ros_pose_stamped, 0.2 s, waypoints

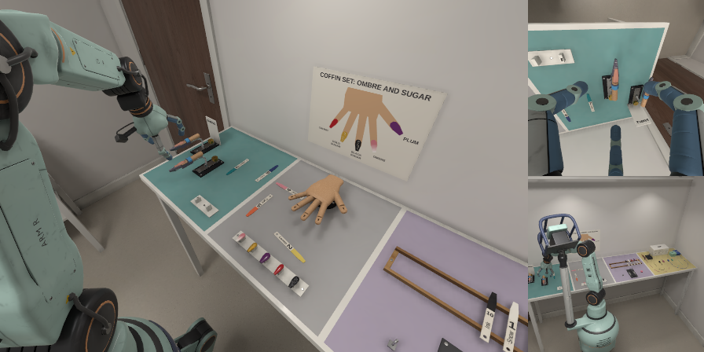R 336 359 1048, 26 24 -94, 46 83 33, 91, tips 0 -53 147, 46 26 146, -47 26 146. Base. Camera 116 -322 1449, 51 55 -66, 70 -71 -6
pose: {position: {x: 0.3357, y: 0.3585, z: 1.0478}, orientation: {x: 0.255, y: 0.950, z: 0.150, w: 0.096}}
gripper: {position: 0.0905}
thumb: {thumb_x: 0.0000, thumb_y: -0.0533, thumb_z: 0.1465}
index: {index_x: 0.0459, index_y: 0.0263, index_z: 0.1464}
middle: {middle_x: -0.0467, middle_y: 0.0265, middle_z: 0.1461}
base: {forward: 0.0000, left: 0.0000, turn_left: 0.000}

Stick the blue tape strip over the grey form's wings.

finished: true
